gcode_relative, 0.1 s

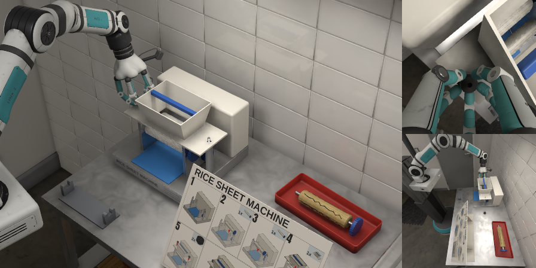R 671 230 188, 6 -32 -94, -99 -16 0, 25, tips 0 -22 147, 20 -8 148, 13 16 147, -11 16 146, -23 -3 146. Base. Camera -195 -1190 1438, 47 60 -65, 78 -63 -3

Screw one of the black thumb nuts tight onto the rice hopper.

G91 G1 X-0.2 Y-0.5 Z-0.2 A1.3 B-3.4 C-10.7 S10.4
M100 (little) 0.7 -1.8 -0.2
